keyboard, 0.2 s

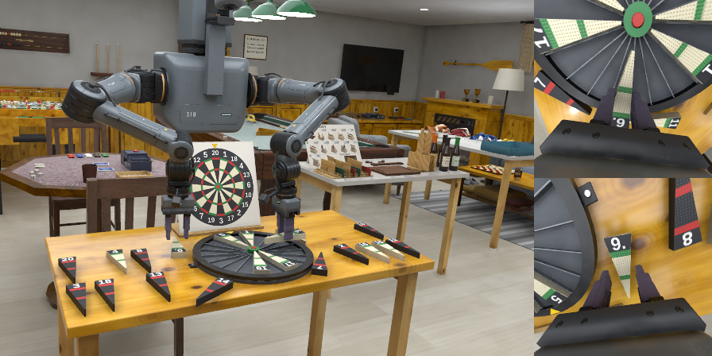R -241 533 1422, 0 100 0, -95 0 -30, 44. L 94 518 1455, 7 100 3, -47 0 88, 31. Base. Camera 586, 2 23 97, 100 -7 0

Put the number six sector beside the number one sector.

R> f2 L> d1 f9 x4
